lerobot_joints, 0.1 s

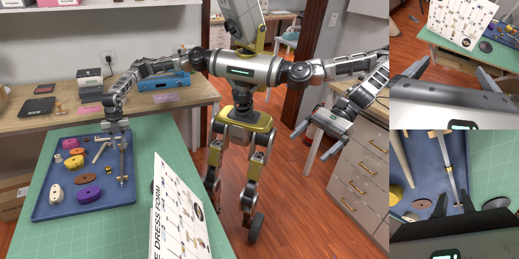R joints 50 70 -56 90 -95 73 153, 465 -396 87, 18 18 -97, -68 73 1, 31. L joints 51 117 -54 132 -51 30 -34, 372 321 287, 65 -47 -60, -59 -81 0, 110. Torso joints 466. Base. Camera 1057 302 751, -73 -40 -56, -48 88 0
{"right_j1.pos": 50.0, "right_j2.pos": 70.2, "right_j3.pos": -55.9, "right_j4.pos": 90.4, "right_j5.pos": -95.5, "right_j6.pos": 72.8, "right_j7.pos": 152.6, "right_grip.pos": 28, "left_j1.pos": 51.1, "left_j2.pos": 117.1, "left_j3.pos": -54.4, "left_j4.pos": 132.4, "left_j5.pos": -50.8, "left_j6.pos": 29.6, "left_j7.pos": -33.9, "left_grip.pos": 100, "t1.pos": 465.8, "forward.pos": 0.0, "left.pos": 0.0, "turn_left.pos": 0.0}

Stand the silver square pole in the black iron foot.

{"right_j1.pos": 47.8, "right_j2.pos": 69.1, "right_j3.pos": -56.8, "right_j4.pos": 89.1, "right_j5.pos": -96.6, "right_j6.pos": 69.8, "right_j7.pos": 152.6, "right_grip.pos": 28, "left_j1.pos": 51.1, "left_j2.pos": 117.0, "left_j3.pos": -54.4, "left_j4.pos": 132.4, "left_j5.pos": -50.8, "left_j6.pos": 29.6, "left_j7.pos": -33.8, "left_grip.pos": 100, "t1.pos": 465.8, "forward.pos": 0.0, "left.pos": 0.0, "turn_left.pos": 0.0}
